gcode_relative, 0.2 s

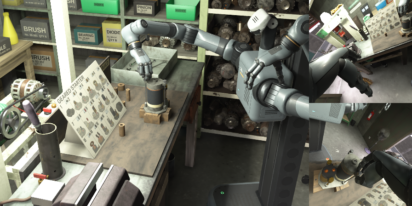R 583 -116 1027, -1 4 -100, -41 91 4, 19, tips 16 29 123, 25 64 125, 6 64 124, -13 40 66. L 208 422 1249, 0 1 -100, -100 0 0, 96, tips 17 13 122, 29 -106 123, 6 -107 125, -18 -107 121. Base. Camera 675 1584 1848, -7 -87 -49, -100 8 -1

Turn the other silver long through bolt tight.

T1 G91 G1 X-0.4 Y0.2 Z-0.1 A0.0 B0.0 C0.0 S11.0
T1 M100 (thumb) -0.1 3.6 0.0
T1 M100 (index) 0.4 -4.3 0.0
T1 M100 (middle) 0.0 -5.1 0.0
